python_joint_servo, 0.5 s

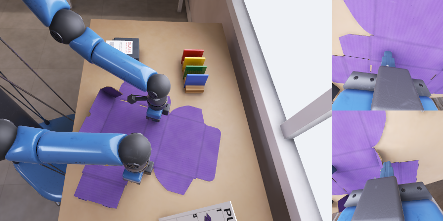R joints -4 16 83 0 -100 11, 534 -185 73, 0 -1 -100, -13 -99 1, 0. L joints -20 27 56 0 -83 13, 559 42 15, 0 0 -100, -12 -99 0, 0. Torso joints 773. Base. Camera 585 -327 769, 1 48 -88, 99 13 8
right.servo_j([-0.071, 0.287, 1.450, -0.007, -1.744, 0.196])
right.gripper.move(0.000)
left.servo_j([-0.348, 0.475, 0.979, -0.004, -1.454, 0.227])
left.gripper.move(0.000)
torso.move(0.773)
base.move(0.000, 0.000, 0.000)

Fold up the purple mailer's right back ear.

right.servo_j([-0.196, 0.335, 1.297, -0.002, -1.637, 0.321])
left.servo_j([-0.343, 0.471, 0.979, -0.001, -1.450, 0.221])
